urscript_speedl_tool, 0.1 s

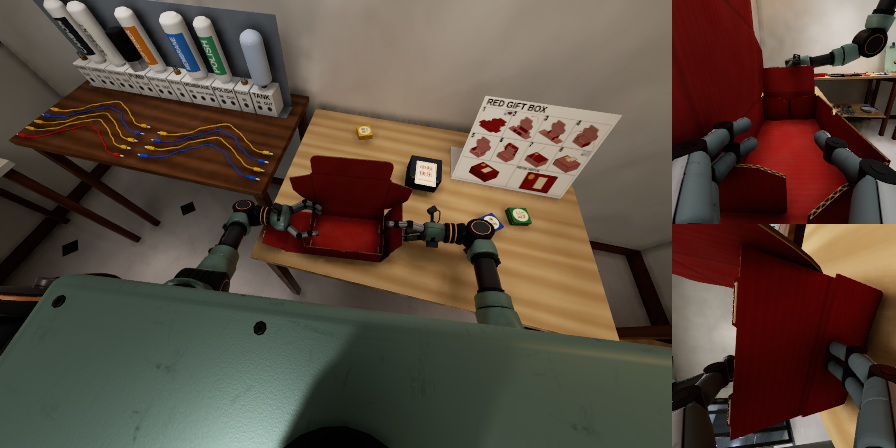R 172 622 309, -96 21 18, 24 95 18, 99, tips 0 -59 145, 12 57 146, -12 57 147. L -67 652 355, 99 7 -8, -9 10 -99, 65, tips 0 42 145, 12 -43 147, -12 -37 146. Base. Camera 739, 0 88 47, 100 0 0

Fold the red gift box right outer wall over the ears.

speedl(in_tool([0.005, 0.005, -0.030, -0.09, -0.01, 0.03]), a=5) # right
rq_move(58) # right
set_thumb([0.000, 0.000, 0.000]) # right
set_index([0.000, 0.000, 0.000]) # right
set_middle([0.000, 0.000, 0.000]) # right
speedl(in_tool([0.007, -0.008, 0.002, 0.00, 0.00, 0.00]), a=5) # left
rq_move(98) # left
set_thumb([0.000, 0.009, 0.001]) # left
set_index([0.000, 0.000, 0.000]) # left
set_middle([0.000, -0.017, 0.001]) # left
set_base([0.000, 0.000, 0.00])
